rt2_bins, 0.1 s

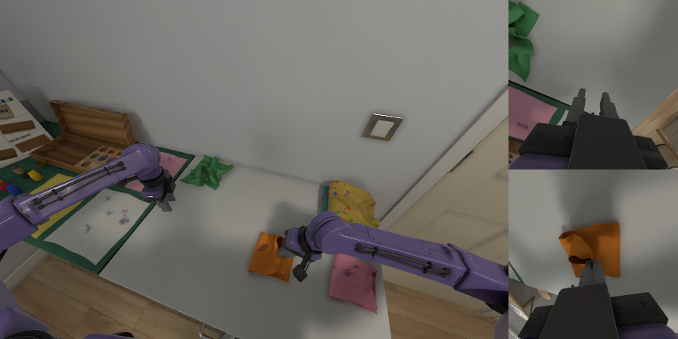R 360 -61 861, 9 40 -91, -20 -89 -41, 3. L 466 336 912, 0 0 -100, -100 -9 0, 30. Base. Head 6 46. Camera 130 8 1454, 69 7 -72, 10 -100 0

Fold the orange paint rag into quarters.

0 127 126 123 130 127 128 239 128 128 128 128 128 128 174 128 128 128 128 128
